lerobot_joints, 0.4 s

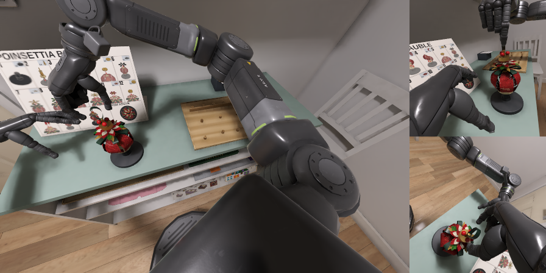R joints 102 30 -74 90 107 -77 -21, 486 -33 1034, 0 -6 -100, 12 99 -6, 31, tips 15 16 124, 15 78 125, 7 45 68, -10 42 60, -22 39 55. L joints 68 22 -37 53 114 -88 -44, 562 83 930, -39 -54 -74, -32 84 -44, 96, tips 15 12 123, 21 -106 124, 4 -106 125, -13 -107 122, -28 -104 102. Torso joints 226. Base. Head -43 49. Camera 103 -52 1304, 40 -44 -80, -67 -74 7
{"right_j1.pos": 102.1, "right_j2.pos": 29.8, "right_j3.pos": -74.4, "right_j4.pos": 90.0, "right_j5.pos": 106.9, "right_j6.pos": -76.8, "right_j7.pos": -20.9, "right_grip.pos": 32, "right_thumb_x.pos": 15.3, "right_thumb_y.pos": 15.7, "right_thumb_z.pos": 124.2, "right_index_x.pos": 15.4, "right_index_y.pos": 78.0, "right_index_z.pos": 125.3, "right_middle_x.pos": 6.7, "right_middle_y.pos": 44.7, "right_middle_z.pos": 68.2, "right_ring_x.pos": -9.9, "right_ring_y.pos": 42.3, "right_ring_z.pos": 59.7, "right_little_x.pos": -21.6, "right_little_y.pos": 39.1, "right_little_z.pos": 54.8, "left_j1.pos": 68.4, "left_j2.pos": 21.6, "left_j3.pos": -37.4, "left_j4.pos": 52.8, "left_j5.pos": 113.7, "left_j6.pos": -88.3, "left_j7.pos": -44.4, "left_grip.pos": 100, "left_thumb_x.pos": 15.1, "left_thumb_y.pos": 12.0, "left_thumb_z.pos": 123.1, "left_index_x.pos": 21.1, "left_index_y.pos": -105.7, "left_index_z.pos": 124.2, "left_middle_x.pos": 4.0, "left_middle_y.pos": -106.2, "left_middle_z.pos": 125.3, "left_ring_x.pos": -12.5, "left_ring_y.pos": -106.9, "left_ring_z.pos": 121.5, "left_little_x.pos": -28.1, "left_little_y.pos": -104.4, "left_little_z.pos": 102.2, "t1.pos": 225.8, "forward.pos": 0.0, "left.pos": 0.0, "turn_left.pos": 0.0, "pan.pos": -42.5, "tilt.pos": 49.0}

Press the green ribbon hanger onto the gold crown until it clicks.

{"right_j1.pos": 102.1, "right_j2.pos": 29.8, "right_j3.pos": -74.4, "right_j4.pos": 90.0, "right_j5.pos": 106.9, "right_j6.pos": -76.8, "right_j7.pos": -20.9, "right_grip.pos": 35, "right_thumb_x.pos": 15.3, "right_thumb_y.pos": 12.8, "right_thumb_z.pos": 124.1, "right_index_x.pos": 15.5, "right_index_y.pos": 80.7, "right_index_z.pos": 125.1, "right_middle_x.pos": 5.7, "right_middle_y.pos": 43.6, "right_middle_z.pos": 74.2, "right_ring_x.pos": -9.8, "right_ring_y.pos": 40.0, "right_ring_z.pos": 65.1, "right_little_x.pos": -20.7, "right_little_y.pos": 38.9, "right_little_z.pos": 58.7, "left_j1.pos": 68.4, "left_j2.pos": 21.6, "left_j3.pos": -37.4, "left_j4.pos": 52.8, "left_j5.pos": 113.7, "left_j6.pos": -88.3, "left_j7.pos": -44.4, "left_grip.pos": 100, "left_thumb_x.pos": 15.1, "left_thumb_y.pos": 12.0, "left_thumb_z.pos": 123.1, "left_index_x.pos": 21.1, "left_index_y.pos": -105.7, "left_index_z.pos": 124.2, "left_middle_x.pos": 4.0, "left_middle_y.pos": -106.2, "left_middle_z.pos": 125.3, "left_ring_x.pos": -12.5, "left_ring_y.pos": -106.9, "left_ring_z.pos": 121.5, "left_little_x.pos": -28.1, "left_little_y.pos": -104.4, "left_little_z.pos": 102.2, "t1.pos": 225.8, "forward.pos": 0.0, "left.pos": 0.1, "turn_left.pos": 0.0, "pan.pos": -42.5, "tilt.pos": 49.0}
